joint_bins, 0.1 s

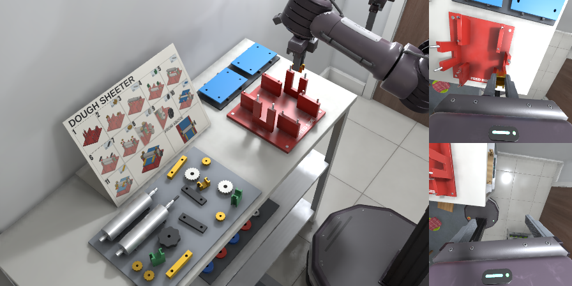R joints 138 54 -135 129 -71 18 -34, 380 -241 258, 0 0 -100, 20 -98 0, 110. L joints 104 10 -116 88 -67 15 -6, 487 16 169, 0 1 -100, 10 -99 -1, 18. Torso joints 841. Base. Camera -58 1083 1206, 41 -48 -77, -77 -64 0

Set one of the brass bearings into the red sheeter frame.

128 128 128 128 128 128 128 255 125 122 125 121 130 129 121 0 128 128 128 128
